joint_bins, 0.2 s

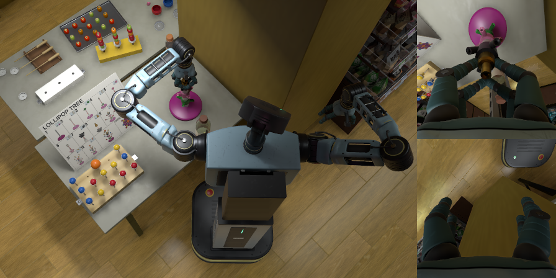R joints 33 131 -38 139 115 -67 -71, 276 -385 243, 0 0 -100, 0 100 0, 112, tips 19 -66 131, 19 66 131, -19 66 131, -19 -66 131. L joints 91 60 -83 109 -80 102 -28, 419 248 246, -14 -1 -99, 19 -98 -2, 20, tips 19 18 129, 19 -18 130, -19 -4 125, -19 5 125. Torso joints 637. Base. Camera -493 187 1897, 37 -2 -93, 1 -100 3

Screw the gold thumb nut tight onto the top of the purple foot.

128 128 128 128 127 128 128 255 128 128 128 128 128 128 128 128 128 128 128 128 130 127 126 129 123 131 77 12 128 125 126 128 130 125 128 131 125 128 125 126 129 128 128 128
